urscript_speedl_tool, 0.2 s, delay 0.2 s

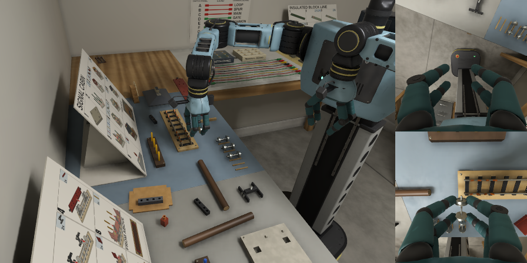R 17 511 733, 0 100 0, -34 0 94, 15, tips 19 -15 131, 19 16 131, -19 16 131, -19 -16 130. L 354 377 594, 1 100 0, -62 0 78, 37, tips 19 25 131, 19 -28 131, -19 -28 131, -19 28 131. Base. Camera 588, 3 58 82, 100 -4 0

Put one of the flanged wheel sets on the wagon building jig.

speedl(in_tool([0.010, 0.014, 0.024, 0.00, 0.00, 0.00]), a=5) # right
rq_move(254) # right
set_thumb([0.000, 0.000, 0.000]) # right
set_index([0.000, 0.000, 0.000]) # right
set_middle([0.000, 0.000, 0.000]) # right
set_ring([0.000, 0.000, 0.000]) # right
speedl(in_tool([0.000, 0.000, 0.000, 0.00, 0.00, 0.00]), a=5) # left
rq_move(203) # left
set_thumb([0.000, -0.012, -0.003]) # left
set_index([0.000, 0.015, -0.007]) # left
set_middle([0.000, 0.015, -0.007]) # left
set_ring([0.000, -0.015, -0.007]) # left
set_base([0.000, 0.000, 0.00])
